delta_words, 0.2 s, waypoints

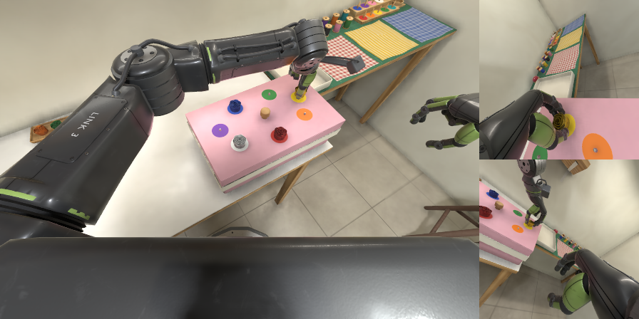R 415 349 257, -1 96 26, -26 -26 93, 43, tips 15 18 124, 24 76 125, 6 76 125, -10 40 66, -21 39 59. L 185 415 457, 0 100 1, -40 1 -91, 24, tips 15 -28 124, 24 -67 125, 6 -68 125, -10 -43 56, -22 -42 51. Base. Head 0 62. Camera 567, 0 88 47, 100 0 0

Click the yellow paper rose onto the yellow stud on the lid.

R open 1t500500500i500500500m500500500r500500500l500500500 L down 2 tipaway 0 close 15t502474491i498513496m500514494r500500500l500500501 B500500500
